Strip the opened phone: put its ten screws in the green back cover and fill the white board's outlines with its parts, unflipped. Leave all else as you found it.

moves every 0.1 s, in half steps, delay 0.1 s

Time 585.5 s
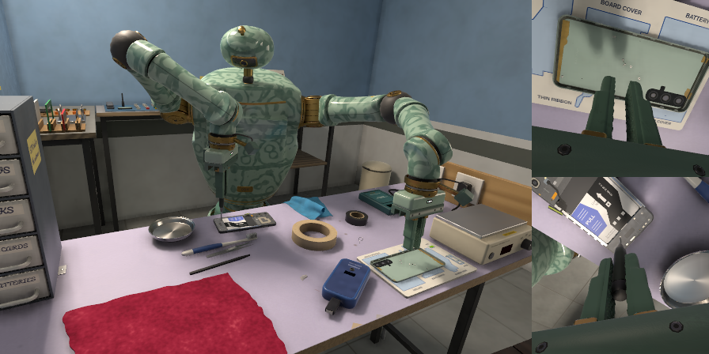C520 R475584441500600500479500402011e415498465 L585595405502600494411499454012e595526479

R501502501500408500500
R501502501500396500500
R501502501500392500500
R501502501501390501500
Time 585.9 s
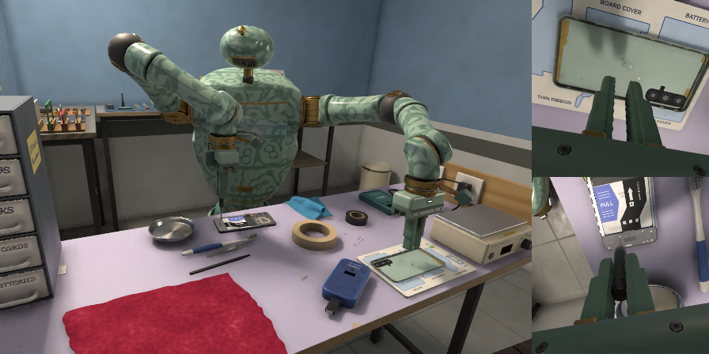C520 R475584441500600500548500412011e414499464 L585595405502600494411499454012e595526479

R500502503503388500500
R499502501503390500500
R499502501501390499500
R500502503501390501500
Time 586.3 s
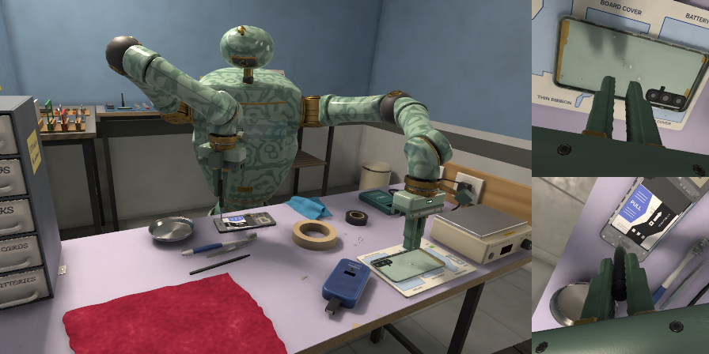C520 R476584441500600500597500476011e413501464 L585595405502600494411499454012e595526479

R500502503501390501500e501502499
R500502503501388501500
R500502503501388501500
R499502501501390501500
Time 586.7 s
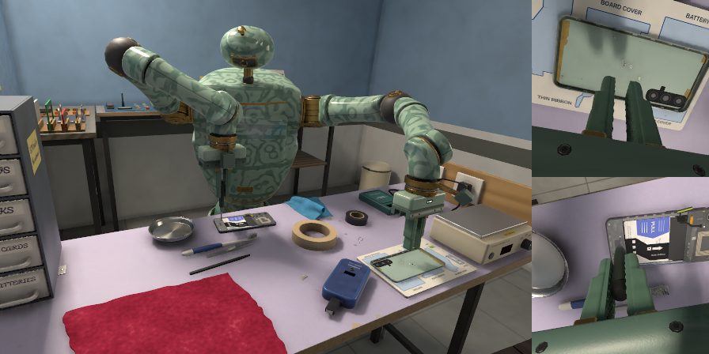C520 R476584441500600499583500555011e412502463 L585595405502600494411499454012e595526479

R499502501501390501500
R499502501501390501500
R499502501501390501500
R499502501501388501500e500500500
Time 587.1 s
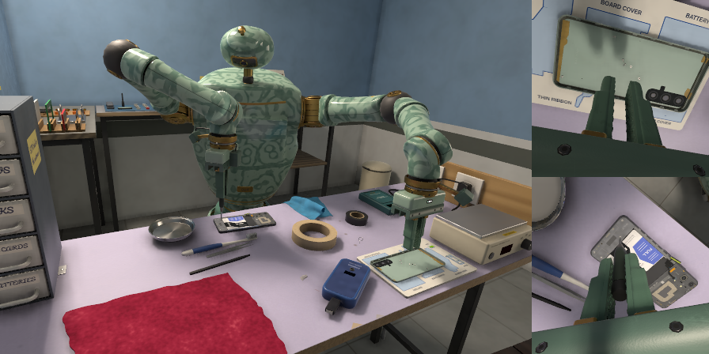C520 R476584441500600500516500599011e411503463 L585595405502600494411499454012e595526479

R499502501501390501500
R499502501501390501500
R497502500501390501500
R497502500501390501500
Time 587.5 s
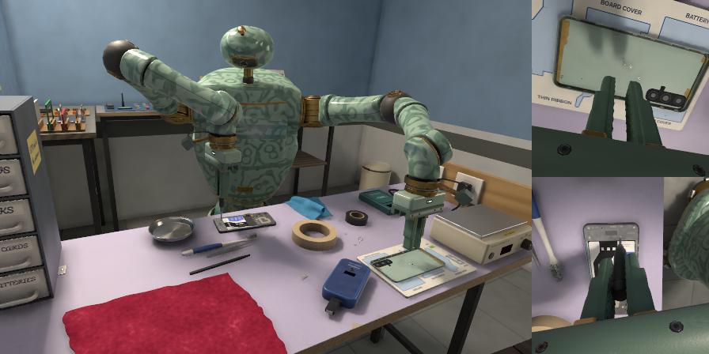C520 R476584441500600500437500578011e411504462 L585595405502600494411499454012e595526479

R499502501500390503500
R499502501500388503500
R499502501501388501500
R497502500501390501500e500500500
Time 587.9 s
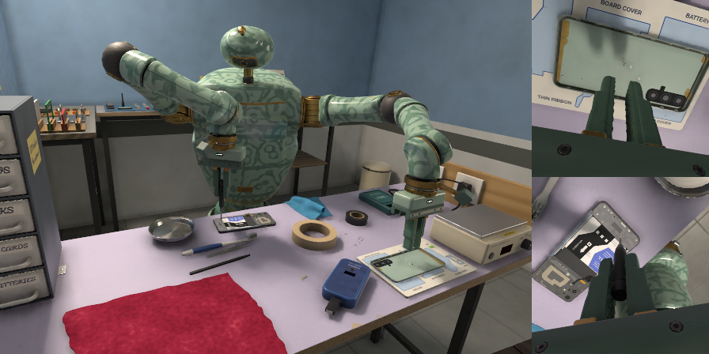C520 R475584441500600500400500506011e411505462 L585595405502600494411499454012e595526479

R499502501500390500500
R500502500500396500500
R500502500501436501500
R500502500500476500500
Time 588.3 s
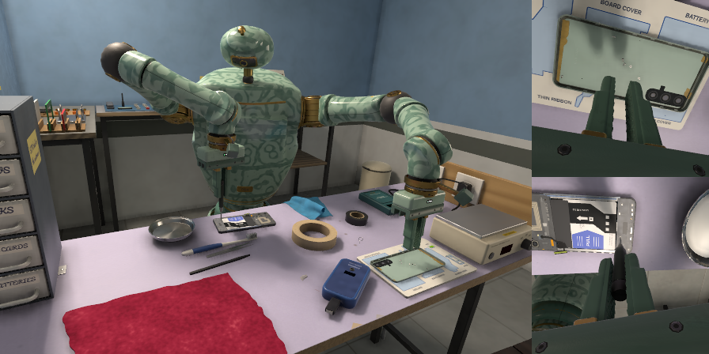C520 R475584441500600500423500436011e410505462 L585595405502600494411499454012e594526479

hold
hold
R500496500
R499492501499502501500
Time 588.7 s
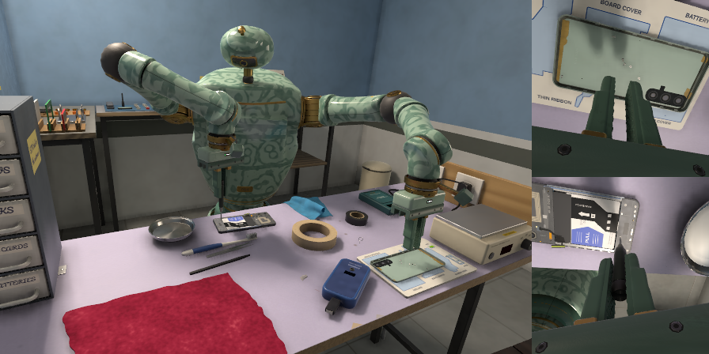C520 R475584441500600500427500432011e410505462 L585595405502600494411499454012e594526479

R500490503499514501500
R500490503500532500500
R500492500500566500500e501492504
R500494500499598499500e503494503
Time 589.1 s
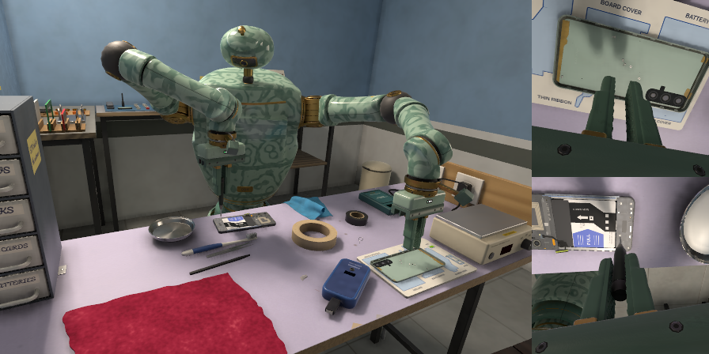C520 R475582441500600500415500447011e410504462 L585595405502600494411499454012e595526479

R501496501499614499500
R500498503499616499500
R500500503499616499500e503494503
R500500500499616499500
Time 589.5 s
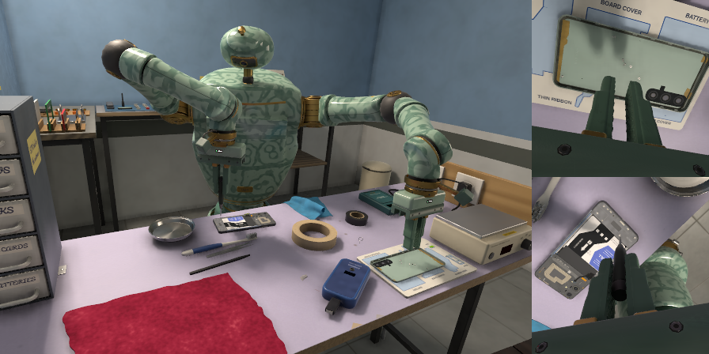C520 R475582441500600500404500528011e411503463 L585595405502600494411499454012e595526479

R501498501499616499500
R500498503499616499500
R499498501499616499500
R499498501499616499500e501492504
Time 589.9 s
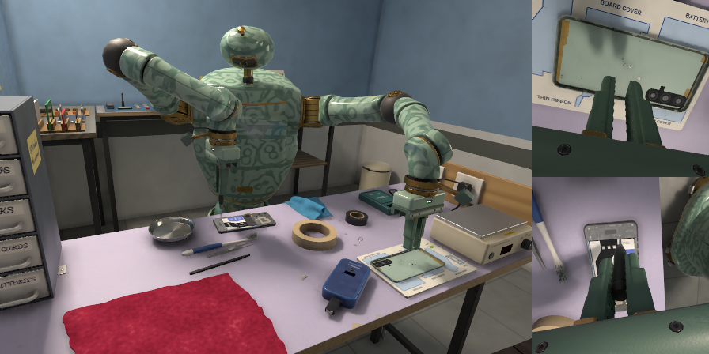C520 R475581441500600500460500592011e411503463 L585595405502600494411499454012e595526479

R500500500499618499500
R501500501497616500500
R501498501499616499500
R500498500499616499500e505488506
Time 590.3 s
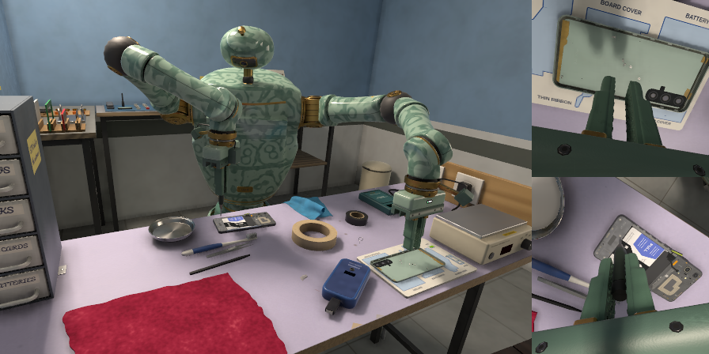C520 R475582441500600500546500589011e412501464 L585595405502600494411499454012e595526479

R499498501499618499500
R499498501499616499500
R499498501499616499500
R500498500500616500500
